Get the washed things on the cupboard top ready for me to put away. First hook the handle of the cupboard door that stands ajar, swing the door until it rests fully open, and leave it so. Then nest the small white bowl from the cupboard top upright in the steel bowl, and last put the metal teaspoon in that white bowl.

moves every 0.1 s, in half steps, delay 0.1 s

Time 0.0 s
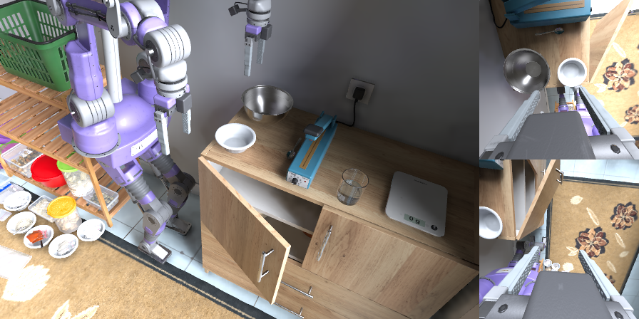C544 R466640409500600500456500410080e392587480 L515635495500600500455500410080e434588557

hold
R500508500 L500508500
R498524500e500520500 L498522500e500520500
R498536500e500540498 L498536500e500540498
R498540500e502550498 L498540500e504550497
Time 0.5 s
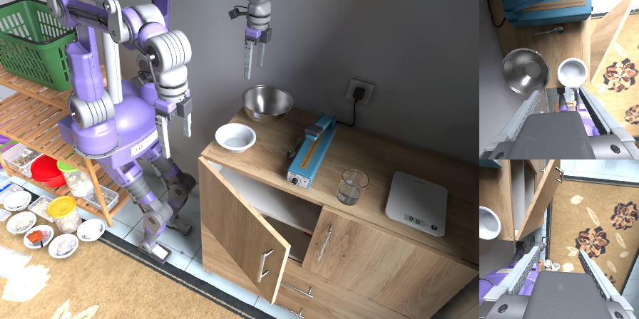C544 R466644409500600500456500410080e392589481 L515639495500600500455500410080e434589557

R500532500e501546496 L498532500e503546495
R504522499e502532498 L504522499e504532497
hold
hold
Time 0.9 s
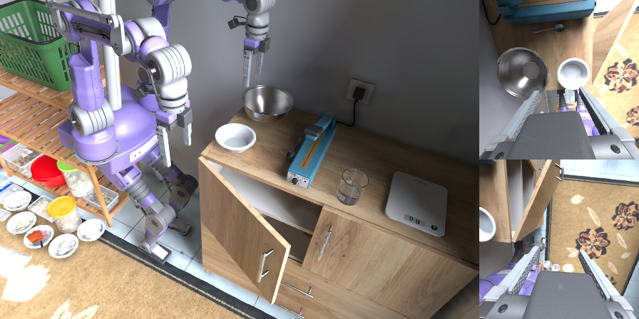C544 R466650409500600500456500410080e393598480 L515645495500600500455500410080e435599557

R500500500
hold
hold
R511518494497502494500
R524536486492506489497
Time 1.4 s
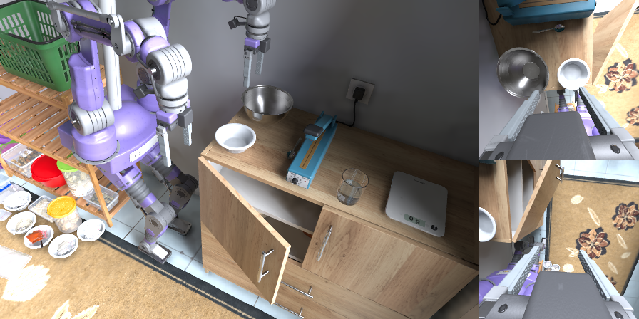C544 R466650409500600500456500410080e393598480 L515645495500600500455500410080e435599557

R540558476487510482500
R553576468484514477495
R558586463481516473500
R562590460479516471500
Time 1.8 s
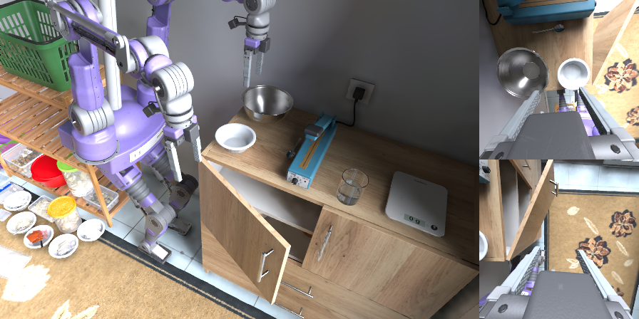C544 R474662404512599491449498414075e392598481 L515645495500600500455500410080e435599557

R564590460479516471500
R562590462481516473496
R562590462483514475500
R561588465486512478500
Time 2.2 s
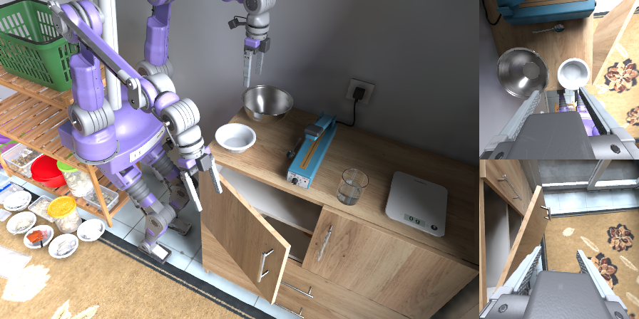C544 R488683395530591473438498422071e394599478 L515645495500600500455500410080e435599557

R557584467489510484500
R556580470492506489500
R554578472495504493500
R552576474495504495500
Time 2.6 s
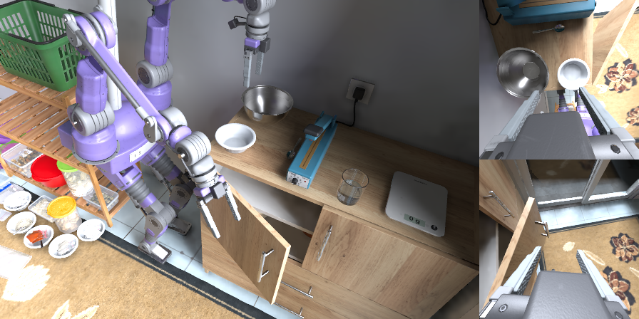C544 R503704387540584463432500427071e410605466 L515645495500600500455500410080e435599557

R547570477497502496500
R542562482
R532546486
R521530490
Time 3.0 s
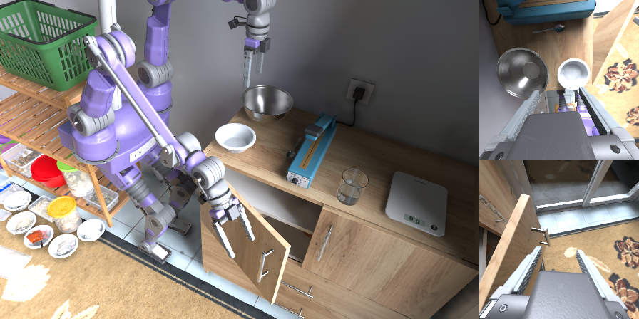C544 R512718383542582460431500428071e419611460 L515645495500600500455500410080e435599557

R509514496
hold
hold
hold
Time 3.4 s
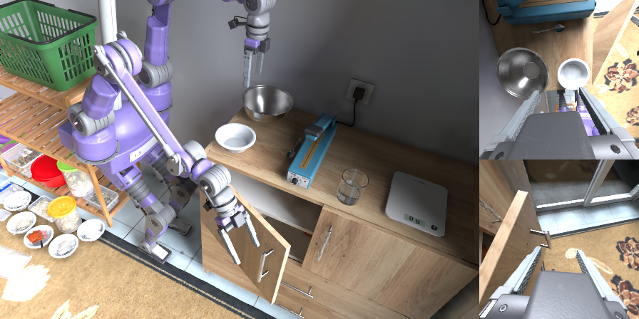C544 R515722381541582461431500428071e422614458 L515645495500600500455500410080e435599557

R507514493
R516530487
R523540482
R527546481
